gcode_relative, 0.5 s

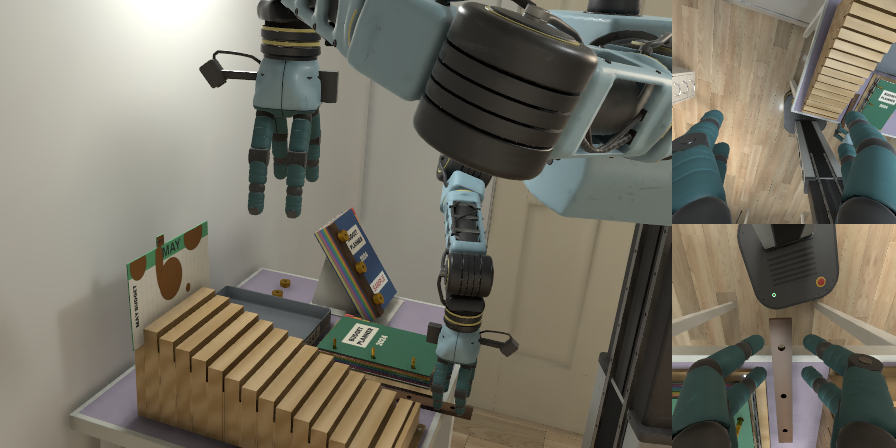R 174 -78 33, 0 0 -100, 25 97 0, 36, tips 19 -26 131, 19 26 131, -19 26 131, -19 -26 131. L 415 218 461, 0 0 -100, 0 -100 0, 112, tips 19 66 131, 19 -66 131, -19 -66 131, -19 66 131. Base. Camera 301 895 663, 8 -94 -33, -99 -11 6

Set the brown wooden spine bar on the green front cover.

T1 G91 G1 X-10.5 Y-1.8 Z-9.6 A-0.1 B0.0 C1.0 S36.5
